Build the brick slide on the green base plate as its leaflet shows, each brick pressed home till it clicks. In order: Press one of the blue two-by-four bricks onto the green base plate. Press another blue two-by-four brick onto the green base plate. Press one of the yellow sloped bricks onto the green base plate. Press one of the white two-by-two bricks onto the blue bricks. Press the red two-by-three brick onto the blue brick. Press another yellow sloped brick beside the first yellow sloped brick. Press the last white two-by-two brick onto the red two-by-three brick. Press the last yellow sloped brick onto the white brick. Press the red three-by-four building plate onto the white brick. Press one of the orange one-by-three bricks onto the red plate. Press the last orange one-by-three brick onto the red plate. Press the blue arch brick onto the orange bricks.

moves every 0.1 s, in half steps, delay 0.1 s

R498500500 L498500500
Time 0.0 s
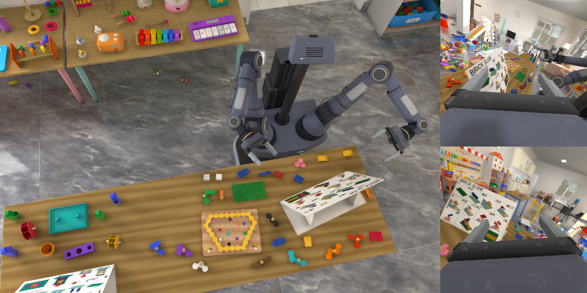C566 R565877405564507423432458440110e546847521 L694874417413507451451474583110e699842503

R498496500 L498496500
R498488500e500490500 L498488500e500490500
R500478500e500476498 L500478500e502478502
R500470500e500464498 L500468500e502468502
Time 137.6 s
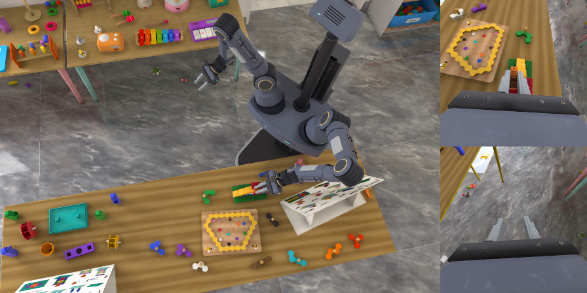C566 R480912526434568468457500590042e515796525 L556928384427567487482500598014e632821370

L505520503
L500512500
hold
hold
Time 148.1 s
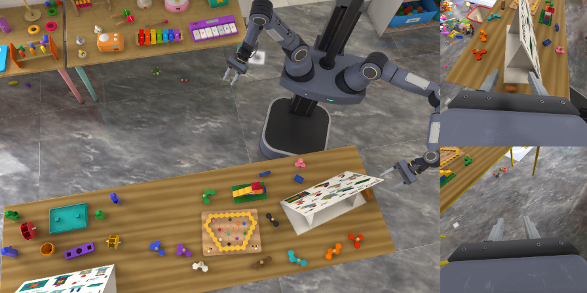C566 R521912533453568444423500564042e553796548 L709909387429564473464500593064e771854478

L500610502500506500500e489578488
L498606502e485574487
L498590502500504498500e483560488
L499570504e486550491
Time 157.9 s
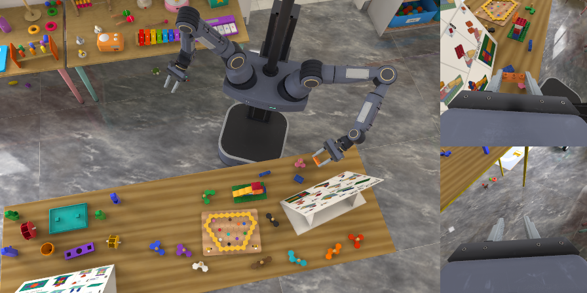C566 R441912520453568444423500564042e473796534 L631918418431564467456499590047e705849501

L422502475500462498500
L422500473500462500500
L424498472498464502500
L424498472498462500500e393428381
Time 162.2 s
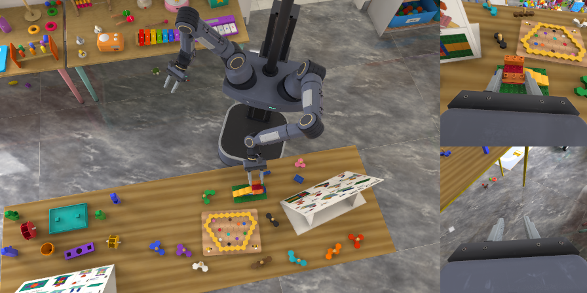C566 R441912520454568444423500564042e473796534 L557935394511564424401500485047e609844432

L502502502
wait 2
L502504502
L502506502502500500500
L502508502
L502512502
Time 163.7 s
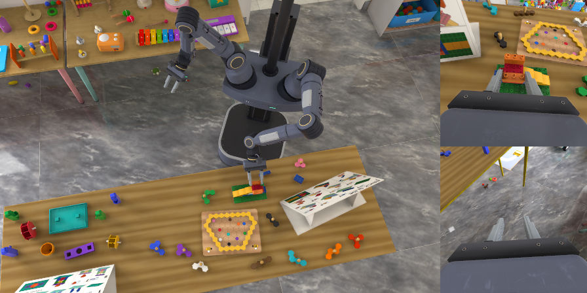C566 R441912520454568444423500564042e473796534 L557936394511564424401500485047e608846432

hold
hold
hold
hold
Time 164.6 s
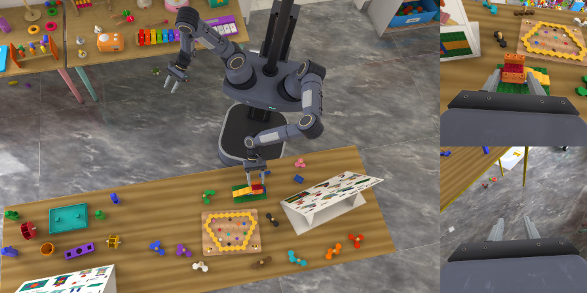C566 R441912520453568444423500564042e473796534 L557936394511565424401499485058e608845432

L509456514500498500500
L519464529502494500522
L533494544502490500500
L540528557502486500500
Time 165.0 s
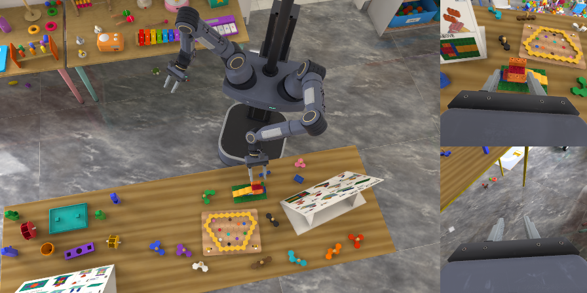C566 R441912520454568444423500564042e473796534 L560928398513565425402499482058e611839433

L543546564502484500500
L542548560502484500500
L535542547502488500500
L527534539502490500500
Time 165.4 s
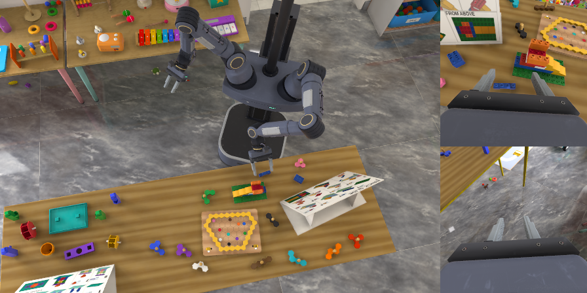C566 R441912520454568444423500564042e473796534 L569938411521566428404500471080e609844432

L518522527502492500500
L512512516
L508506508
hold
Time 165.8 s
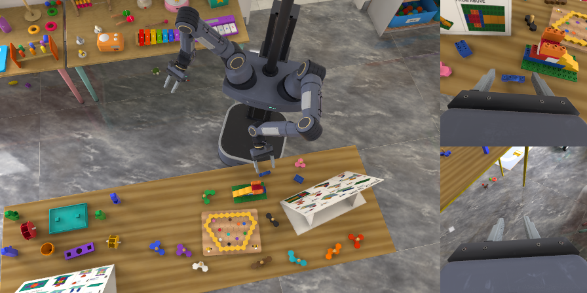C566 R441912520454568444423500564042e473796534 L572942416525567430406501467080e608849431

hold
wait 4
L501516496500498502500
L500534490
L501542487
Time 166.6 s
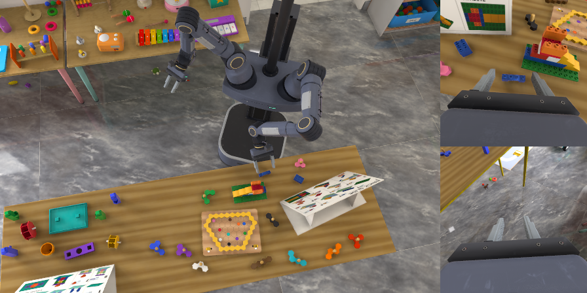C566 R441912520454568444423500564042e473796534 L572944416525567430406500467080e608850431

L504542489
L505532493
L503518497
L502508500
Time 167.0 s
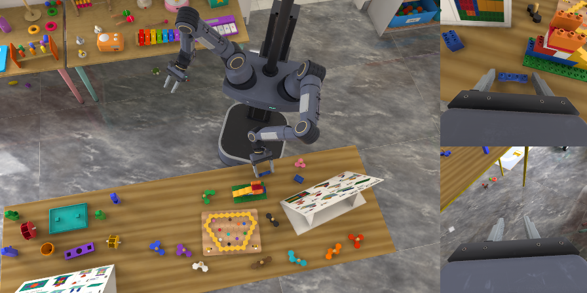C566 R441912520454568444423500564042e473796534 L572952413525567430406500466080e607857431

hold
hold
L502498502500500502460
L502498502500500502460
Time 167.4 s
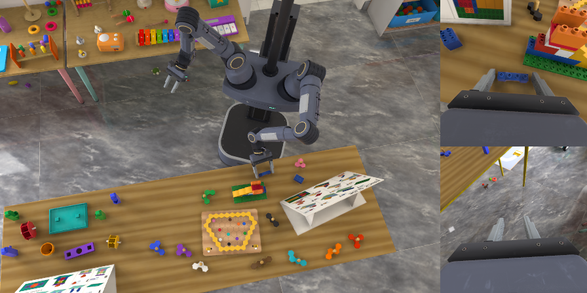C566 R441912520453568444423500564042e473796534 L572954413525567430406500466080e607858431

L502498502500500500460
L502498502500500500460
L502500500500500500460
L502500500500500500490
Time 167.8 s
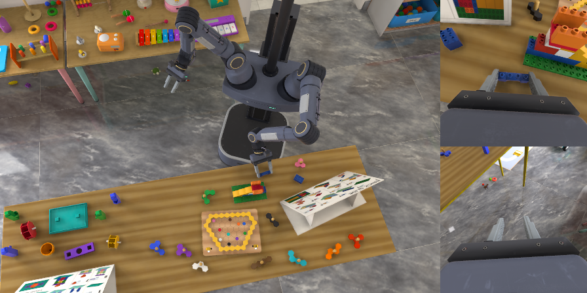C566 R441912520454568444423500564042e473796534 L572953413525567430406500467063e607858431

L502500502500500500490
L502500502500500500490
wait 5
L502478502
L502456502500502500500
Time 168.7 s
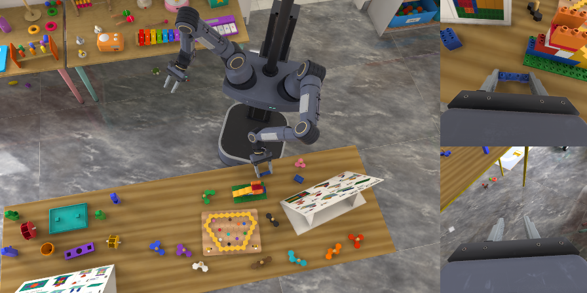C566 R441912520454568444423500564042e473796534 L572953413525567430406500466063e607858431

L498448498500510500500
L495452497500520500500
L495458495500530500500
L494464491498534500500
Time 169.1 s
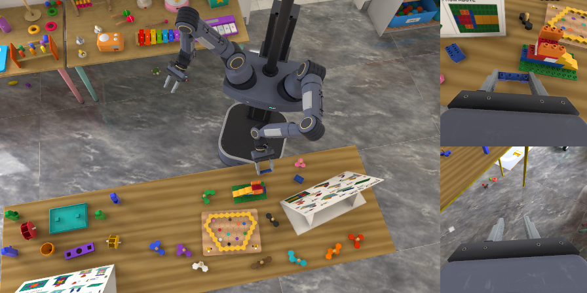C566 R441912520454568444423500564042e473796534 L571942412517567428403500477063e610849431

L491468490498536500500
L487468489500538500500
L487470487500538500500
L489470486500538500500
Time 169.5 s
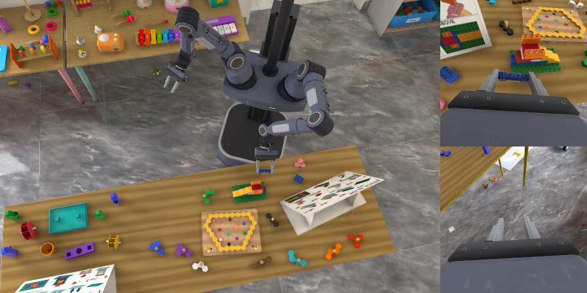C566 R441912520454568444423500564042e473796534 L569935410496567426400500505063e618839433

L489472486500538502500
L486472485500538502500
L486472485500538500500
L486474483500538500500
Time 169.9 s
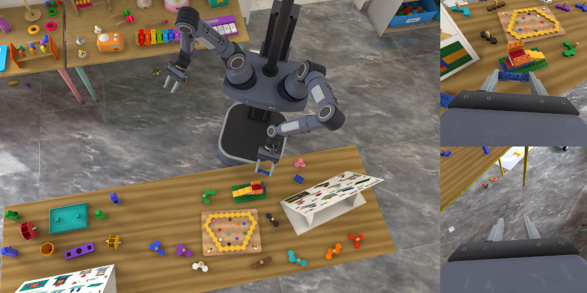C566 R441912520453568444423500564042e473796534 L565930406475567430406500534063e627831435

L486476483500538500500
L484476483500538500500
L483478481500538500500
L483478481500536502500
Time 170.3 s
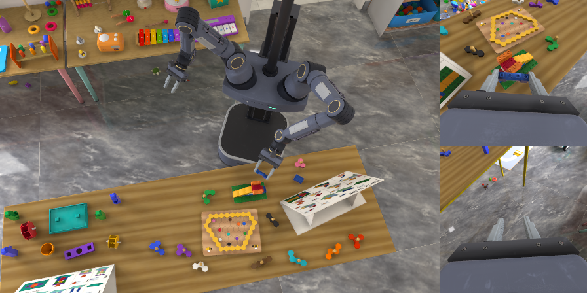C566 R441912520453568444423500564042e473796534 L562924402456567440420500560063e635824439

L485482481500536502500
L485484479500538502500
L483488479500538500500
L483492479500538500500
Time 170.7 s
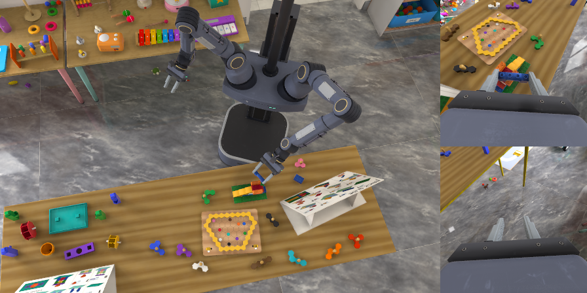C566 R441912520453568444423500564042e473796534 L558921397441567456440500580063e643824441

L483496479500538502500
L485500479500538502500
L485506481500538500500
L486510483500536500500
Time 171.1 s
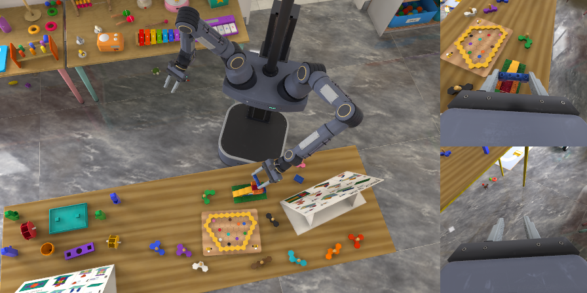C566 R441912520453568444423500564042e473796534 L554921392431567474465500594063e647831439

L491518488500530500500
L494524493498520500500
L498526498
L500520502500502500500
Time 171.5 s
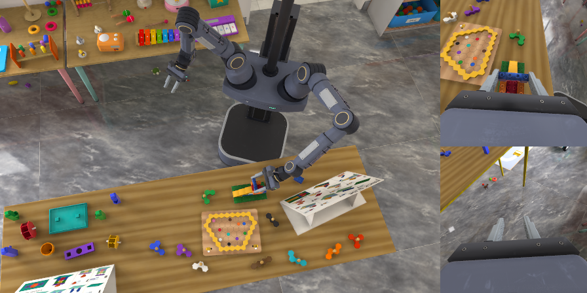C566 R441912520453568444423500564042e473796534 L552926389427567488484501599063e647841435

L500510502
hold
hold
hold
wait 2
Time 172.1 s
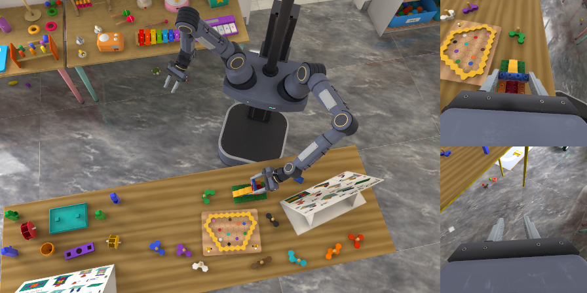C566 R441912520453568444423500564042e473796534 L552928389427567488485500599063e646843435

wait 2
L502506500500500502500
L502512500
L500510500
L500504500
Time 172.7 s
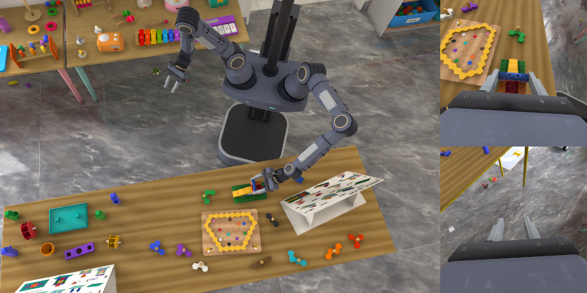C566 R441912520453568444423500564042e473796534 L552930389426567489485500599063e647845434

L502502502
L502502502
hold
hold
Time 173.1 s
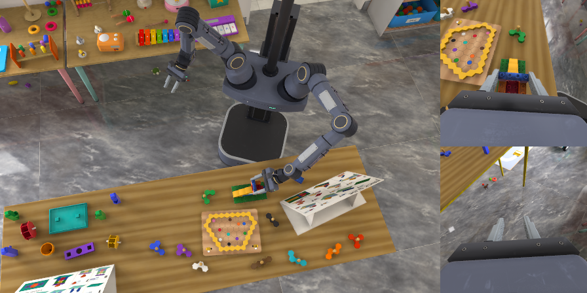C566 R441912520453568444423500564042e473796534 L552930389426567489485500599063e646846434

L500504502
L500508502
L500512502
L500512502502500498500
hold
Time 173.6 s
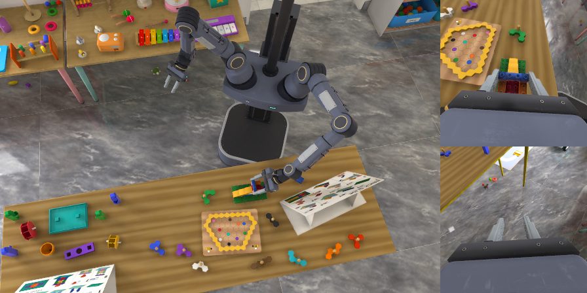C566 R441912520453568444423500564042e473796534 L552931389426567488485500599063e647847434

hold
L502504502500500500500
L502500502500500500511
hold
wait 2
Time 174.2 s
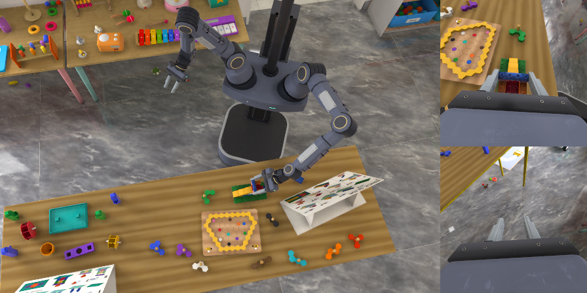C566 R441912520453568444423500564042e473796534 L552931389427567489485500599063e646846434

hold
hold
hold
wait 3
L500482502
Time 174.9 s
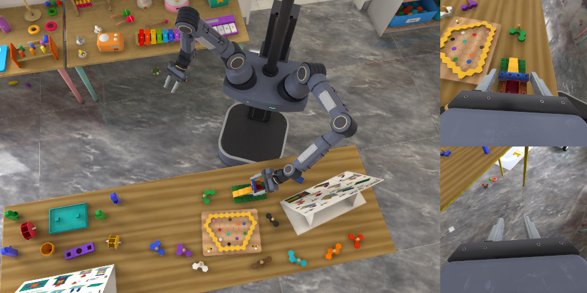C566 R441912520453568444423500564042e473796534 L552931389427567489485500599074e646846434

L500464502
L504448509
L511438520e519454518
L521442538
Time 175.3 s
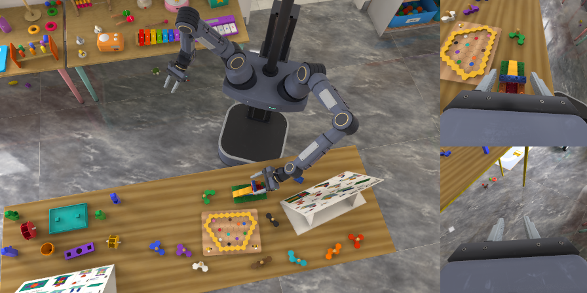C566 R441912520453568444423500564042e473796534 L552924390427567489484500599074e647841436

L531450554
L535456562
L534462566
L529472555
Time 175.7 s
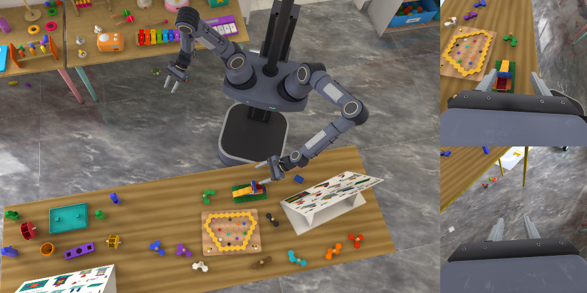C566 R441912520453568444423500564042e473796534 L558913400427567488484500599074e655829443

L521480538
L511488520
hold
L500500502
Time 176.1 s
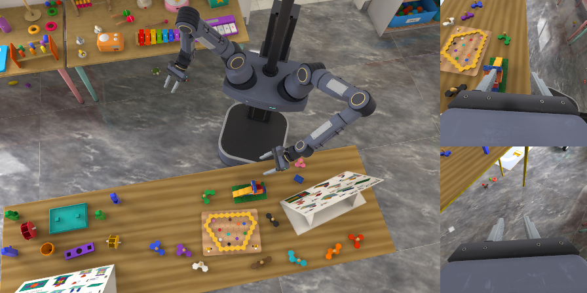C566 R441912520453568444423500564042e473796534 L563909409427567488484500599074e660823448

hold
hold
hold
hold
